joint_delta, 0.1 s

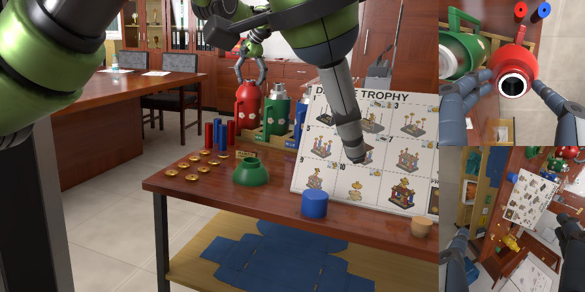R joints 5 -1 136 12 -112 -90, 459 -124 357, 26 76 -60, -28 65 70, 126, tips 0 -75 146, 12 74 147, -12 74 147. L joints 68 48 43 -40 -93 -88, 261 842 223, 0 0 -100, -95 32 0, 59, tips 0 39 146, 12 -37 147, -12 -37 146. Torso joints 724. Base. Camera 420 -489 405, -19 93 -32, 98 21 1

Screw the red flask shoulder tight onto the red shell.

L500506488500498511490t500495500i500505500m500505500 B500500500
